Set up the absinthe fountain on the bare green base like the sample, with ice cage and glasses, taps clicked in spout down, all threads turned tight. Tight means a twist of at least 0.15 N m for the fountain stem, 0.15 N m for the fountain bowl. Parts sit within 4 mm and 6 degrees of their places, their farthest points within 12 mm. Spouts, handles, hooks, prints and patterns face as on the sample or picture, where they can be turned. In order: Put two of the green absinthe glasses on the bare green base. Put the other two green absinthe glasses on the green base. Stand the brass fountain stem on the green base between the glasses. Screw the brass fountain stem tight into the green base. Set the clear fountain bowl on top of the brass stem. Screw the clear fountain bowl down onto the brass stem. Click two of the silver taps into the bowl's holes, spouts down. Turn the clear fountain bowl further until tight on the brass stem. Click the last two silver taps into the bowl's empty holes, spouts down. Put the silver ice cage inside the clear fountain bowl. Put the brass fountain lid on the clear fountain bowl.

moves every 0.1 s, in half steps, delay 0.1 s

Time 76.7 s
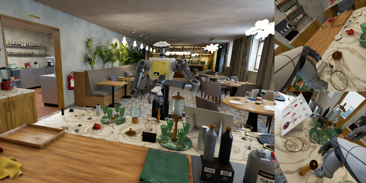C512 R568621672500600500511500401055t513515634i525586635m507587636r489544572e498609739 L543601620500600500567500574077t511496634i526403636m507402635r489456571e647564651

R499508503
hold
hold
hold
R500506504
R500514504
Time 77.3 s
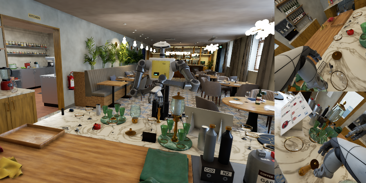C512 R568623672500600500510500401055t513515634i525586635m507587636r489544572e498609741 L543601620500600500567500574077t511496634i526403636m507402635r489456571e647564651

R500522504
R500526504499500498500
R498526505
R500520504
R501516502
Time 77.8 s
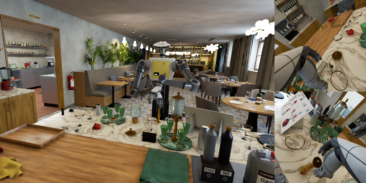C512 R568629673500600500510500401055t513515634i525586635m507587636r489544572e497610744 L543601620500600500567500574077t511496634i526403636m507402635r489456571e647564651

R501512502
R501506502
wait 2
Rt500502500i500498500m500498500
Rt501505500i500495500m500495500
Rm500495500
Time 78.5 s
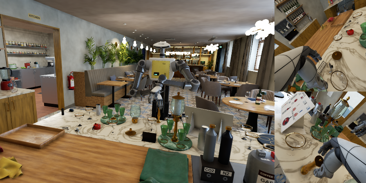C512 R568632673500600500510500401055t513516634i525586635m507587636r489544572e497610746 L543601620500600500567500574077t511496634i526403636m507402635r489456571e647564651

Rt501504500i500495500m500495500
Rt501504500i500495500m500495500
Rt501504500i500495500m500495500
Rt501504500i500495500m500495500
Rt501504500i500495500m500495500
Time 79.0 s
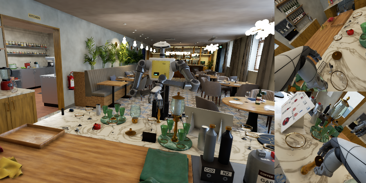C512 R568632673500600500510500401041t514521634i525579635m507580636r489544572e497610746 L543601620500600500567500574077t511496634i526403636m507402635r489456571e647564651

Rt501504500i500495500m500494500
Rt500499500i500495500m500500499
Rt500507498i500498499m500496498r500500499
Rt501515496i499495498m500493497r500500497
Rt502519496i499494498m500492498
Rt501514497i499494499m499493498r500500497
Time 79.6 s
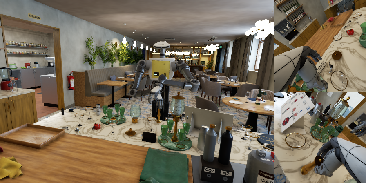C512 R568632673500600500510500401034t514525634i526574635m507576635r489544570e497610746 L543601620500600500567500574077t511496634i526403636m507402635r489456571e647564651

Rt501514497r500500497
Rt501514498m499492498r500500497
Rt501514497i499493498m500492498r500500497
R499496503t501515497r500501497
R497476503t501516496r500501497e496494484
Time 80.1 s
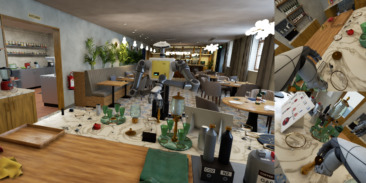C512 R568632673500600500510500401033t514525634i525574635m506575635r489544566e497610746 L543601620500600500567500574077t511496634i526403636m507402635r489456571e647564651

R493452503500496500500t501516496m500492497r500501497
R477428502500486500500t501518496i499492498m500491497r500501497
R461412505500474500500t501519495i499491498m500490496
R446404504500464500500t501519495r500501498e424456461
R436406506500458500500t501519495r500501499e407444461
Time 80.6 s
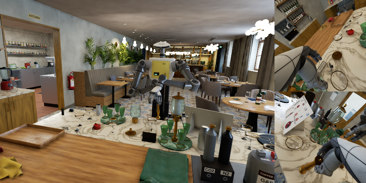C512 R563619673501600500520500402033t514526634i525574635m507576636r489545561e491607740 L543601619500600500567500574077t511496634i526403636m507402635r489456571e647564651

R433408505500452500500t501519495e401432466
R438410505500450500500t501519495e405428471
R448416503500452500500t501519495e470476490
R455426505501456502500t501519495e576550509
R453432506501456502500t501519495e595556497
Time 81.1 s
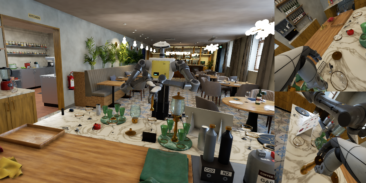C512 R548597674500600499556499417032t514526634i526574635m507575635r489546560e471594734 L543601619500600500567500574077t511496634i526403636m507402635r489456571e647564651

R443432507501448502500t501519495e490482474
R427430505501438502500t501519495e382410467
R409434503502434499500t501519495e345374483
R400444507502434499500t501519495e360370504
R400456507502434499500t501519495e397390510
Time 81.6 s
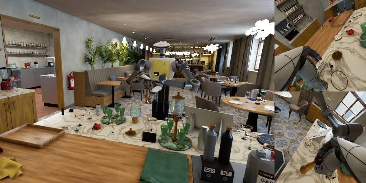C512 R529578675500600500592500460032t514526634i526574635m507575635r489546560e462585731 L543601619500600500567500574077t511496634i526403636m507402635r489456571e647564651

R402468508502434499500t501519495e422404514
R404478508502434499500t501519495e433406516
R399488505502434499500t501519495e441402514
R396496504502434499500t500519495e452400508
R394502505502434499500t500519495m500490497e462404502
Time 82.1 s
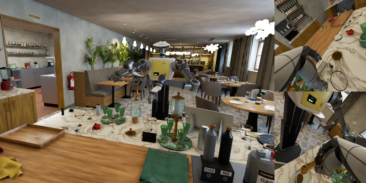C512 R501572677500600500598500522032t514526634i526574635m507575635r489546560e440558736 L543601620500600500567500574077t511496634i526403636m507402635r489456571e647564651

R393506507500434500500t500519495e473412498
R396512509501434502500t500519495e483424494
R398518508501436502500t500519495m499490497e488430492
R400524507501440502500t500519495e493442492
R400532507499442503500t500519495e496442489
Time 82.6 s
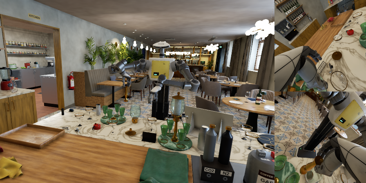C512 R473577678501600500567499575033t514526634i526574635m507576635r489546560e432536738 L542601620500600500567500574077t511496634i526403636m507402635r489456571e647564651

R402540506499444503500t500519495e497448493
R407548509501450502500t500519495e501470491
R417558509499454503500t500519495e503484490
R436576508499458503500t500519495e505490485
R457586504500464504500t500519495e509496475
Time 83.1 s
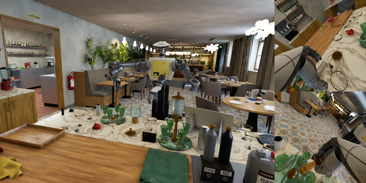C512 R447590680502600501523499597033t514526634i526574635m507575636r489546560e431525737 L542601620500600500567500574077t511496634i526403636m507402635r489456571e647564651

R477592502500476504500t500519495e511514474
R494588500499488503500t500519495e513530473
R501574504t500519495
R501552504t500519495
R501524504t500519495
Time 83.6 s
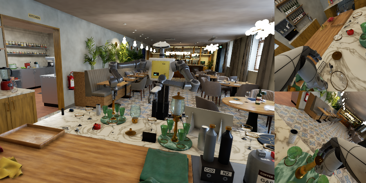C512 R441615680501600501504499600032t515526634i526574635m507575636r489546560e433530732 L543601619500600500567500574077t511496634i526403636m507402635r489456571e647565651

Rt500519495
Rt500519495
Rt500519495
Rt500519495
Rt500519495
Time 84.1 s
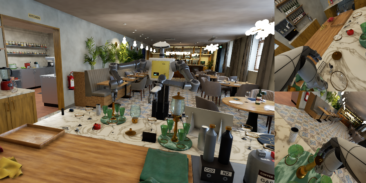C512 R440618680500600501504499600033t515526634i526574635m507575636r489546560e434532732 L543601620500600500567500574077t511496634i526403636m507402635r489456571e647565651

Rt500519495
Rt500519495
R503494503t500519495
Rt499519495
Rt499519495
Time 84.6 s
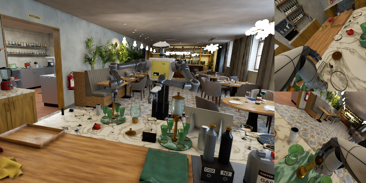C512 R440618680500600501504499600033t515526634i526574635m507575636r489546560e434532732 L543601620500600500567500574077t511496634i526403636m507402635r489456571e647565651

R505492502t499519495
Rt499519495
Rt499519495
Rt499519495
Rt499519495
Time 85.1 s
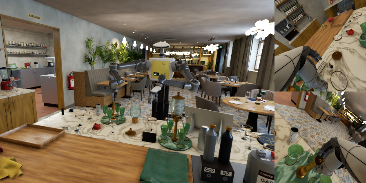C512 R441618680500600501504499600033t515526634i526574635m507575636r489546560e434532732 L543601620500600500567500574077t511496634i526403636m507402635r489456571e647565651

R503496501t499519495
R501500502499500498500t499519495
R501504504499500496500t499519495
R501508504499500496500t499519495
R501508504t499519495
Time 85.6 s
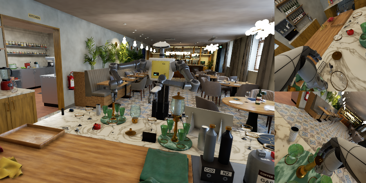C512 R440619681502600500504500600033t515526634i526574635m507575636r489546560e434532732 L543601620500600500567500574077t511496634i526403636m507402635r489456571e647565651

R503504503t499519495
R503500503t499519495
Rt499519495
Rt499519495
Rt499519495
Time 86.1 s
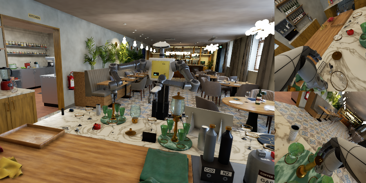C512 R440622681502600500504500600033t515526634i526574635m507575636r489546560e434534732 L543601620500600500567500574077t511496634i526403636m507402635r489456571e647565651

Rt499519495
R503496501t499519495
R503498501t498519495
R504502500t498519495
R505502502t498519495
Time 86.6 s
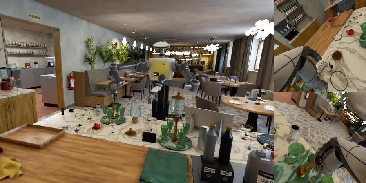C512 R440622681502600500504500600033t515526634i526574635m507575636r489546560e434534732 L543601620500600500567500574077t511496634i526403636m507402635r489456571e647565651

R503502503500500500500t498519495
R501502502t498519495
R503500501t498519495
R503498501500500500500t498519495
R503498503t498519495
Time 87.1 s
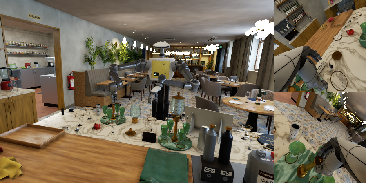C512 R440624681503600500504500600032t514525634i526573635m507575636r489546560e435535731 L543601620500600500567500574077t511496634i526403636m507402635r489456571e647565651

Rt498519495m500491497
Rt498519495
Rt498519495
Rt498519495
R503498503500510500500t498519495
R503498503500526500500t498519495
R505498502500546500500t498519495
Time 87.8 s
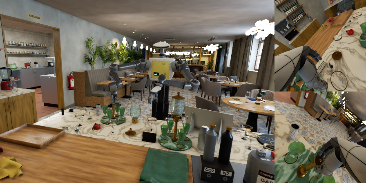C512 R440624681503600500507499600032t514525634i526573635m507575636r489546560e435535731 L543601620500600500567500574077t511496634i526403636m507402635r489456571e647565651

R505498502500568500500t498519495
R505498502499584498500t498519495e494502513
R507498502499596498500t498519495
R506498500500600500500t498519495
R506498500500602500500t498519495e481494550
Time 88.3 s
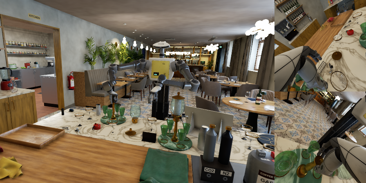C512 R440625681502600499568499574032t514525634i526573635m507575636r489546560e433535737 L542601620500600500567500574077t511496634i526403636m507402635r489456571e647564651

R506498498497602499500t498519495
R506498498497602499500t498519495
R505498496497602499500t498519495e482474569
R504498494498602501500t498519495
R503498492498600501500t498519495
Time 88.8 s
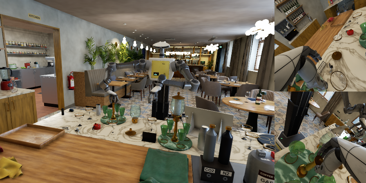C512 R441625681500600498599499485032t514525634i526573635m507575635r489546560e427530755 L543601620500600500567500574077t511496634i526403636m507402635r489456571e647564651

R500498494498598501500t498519495e493454548
R500498494496582501500t498520495
R500498494496556501500t498520495
R498498494496536501500t498520495
R495498493496530501500t498520495
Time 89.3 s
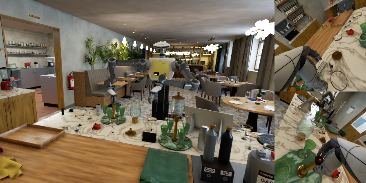C512 R441625680499600499558500419032t514525634i526573635m507574635r489546560e425519767 L543601620500600500567500574077t511496634i526403636m507402635r489456571e647564651

R498498494499528503500t498520495
R500498494499528503500t498520495
R500498494496528501500t498520495
R499498496496536501500t498521495m500494498
R499498496499550503500t498521495
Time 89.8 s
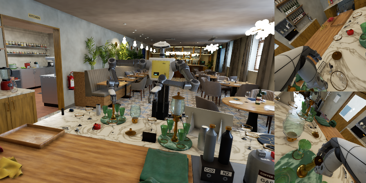C512 R441625680499600499533500406033t514524634i526572635m507573635r489546560e425521773 L543601620500600500567500574077t511496634i526403636m507402635r489456571e647564651

R499498496499560503500t498521495
R496498495497570503500t498521495
R496498495500586504500t498521495
R495498498500598504500t499521495i499494498
R495498498500602504500t499521495e522594470
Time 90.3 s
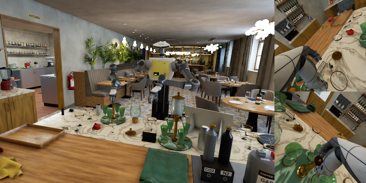C512 R441625680499600501473501404033t514523634i526572635m507573635r489546560e428540783 L543601620500600500567500574077t511496634i526403636m507402635r489456571e647564651

R495498498500604504500t499521495
R496498500501604504500t499521495e531592432
R496498501501602504500t499522495e531574419
R496498501501592504500t499521495
R496496501504578505500t499521495
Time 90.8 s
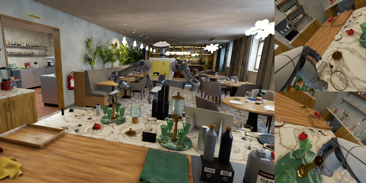C512 R440625680501600501405501468033t514523634i526571635m507573635r489546560e435563771 L543601620500600500567500574077t511496634i526403636m507402635r489456571e647564651

R499496503503560503500t499522495e531542443
R499496503503538503500t499522494
R499496503503518503500t499522494
Rt499522495
Rt499521495
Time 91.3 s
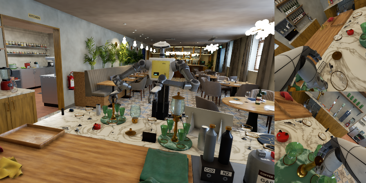C512 R440625680501600502401501515033t514524634i526572635m507574635r489546560e441572760 L543601620500600500567500574077t511496634i526403636m507402635r489456571e647564651

Rt499521495
R501496502500500500500t499522495
Rt499522495
Rt499521495
Rt499521495
R501498502t499515497i499495499m500495499
Rt500504500i500499500m500498500
Rt500499500i500501500m500501500
hold
Ri500501500m500501500
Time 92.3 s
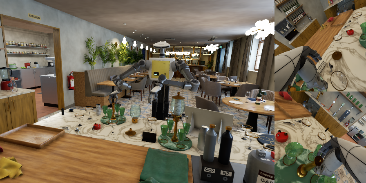C512 R440625680501600502401501516035t514523635i526573635m507575636r489546560e441573760 L543601620500600500567500574077t511496634i526403636m507402635r489456571e647564651

Rt500500499i500501500m500501500
Rt500498500i500504500m500504500
Rt499494500i500508501m500508500r500499504
Rt499493500i500509501m500508500r500499506
Rt499496500r500499507
Rt500499500i500504500r500499506
Rt500501500r500499505
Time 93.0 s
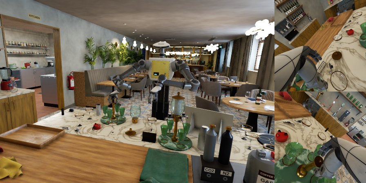C512 R440625680501600502401501516051t513515634i526583636m507584635r489545566e441573760 L543601620500600500567500574077t511496634i526403636m507402635r489456571e647564651

R503498501500496500500r500499504
R503498501499482503500t500501500r500499502
R500498500499464503500
R501498502498442501500
R503498501497424499500e464440555
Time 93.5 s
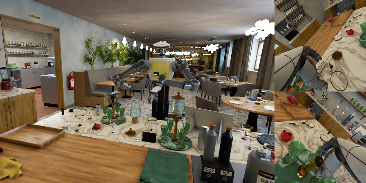C512 R440625680500600502400500501052t513517634i526585636m507584635r489544571e439570763 L543601620500600500567500574077t511496634i526403636m507402635r489456571e647564651

R503498503497410499500
R503498503497400499500
R505496502497396499500e470412561
R505496502497396497500
R504498505499396496500
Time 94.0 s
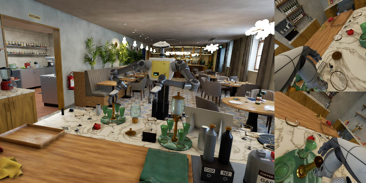C512 R440625680498600501433500426051t513517634i526585636m507584635r489543571e430551779 L543601620500600500567500574077t511496634i526403636m507402635r489456571e647564651

R501496504499400496500
R501494502499416496500
R501494502499432498500
R501496502499440498500
R501496502497448499500
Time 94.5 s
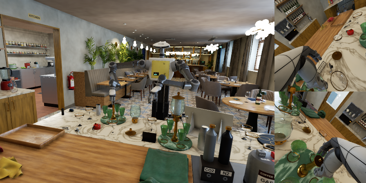C512 R441625680500600501511501401051t513517634i526585636m507584635r489543571e426530779 L543601620500600500567500574077t511496634i526403636m507402635r489456571e647564651

R500494500497458499500e497440439 Le497498499
R499494503500466500500
R501496502503466501500
R507496502503464501500e500518483
R509496501502464499500
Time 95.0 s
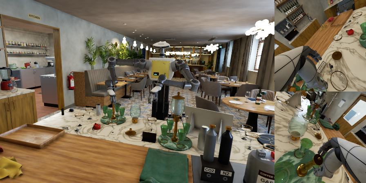C512 R440625680499600500549500413051t513517634i526585636m507584635r489543571e425516767 L543601620500600500567500574077t511496634i526403636m507402635r489456571e647564651

R503498503502446499500
R503496501502416499500
R504496500502400499500
R504496499500396500500
R504498499502396499500
